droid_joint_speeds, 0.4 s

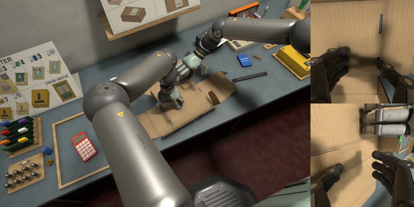R joints 78 12 -107 41 -43 45 37, 669 -3 62, -8 70 -71, -9 71 70, 56, tips 0 -47 145, 23 27 146, 0 27 146, -23 27 146. L joints 86 15 -112 74 -67 2 60, 576 93 20, 0 0 -100, 0 100 0, 56, tips 0 38 145, 23 -36 147, 0 -36 147, -23 -36 147. Torso joints 761. Base. Camera 179 243 763, 51 -11 -85, -38 -92 -11

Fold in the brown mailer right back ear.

[-0.01, -0.01, -0.03, -0.05, 0.02, 0.04, -0.02, 0.68, 0.000, 0.023, -0.002, 0.000, -0.006, 0.001, 0.000, -0.004, 0.000, 0.000, -0.006, 0.001, 0.00, 0.00, 0.00, 0.00, 0.00, 0.00, 0.00, 0.56, 0.000, 0.000, 0.000, 0.000, 0.000, 0.000, 0.000, 0.000, 0.000, 0.000, 0.000, 0.000, 0.000, 0.000, 0.000, 0.000]
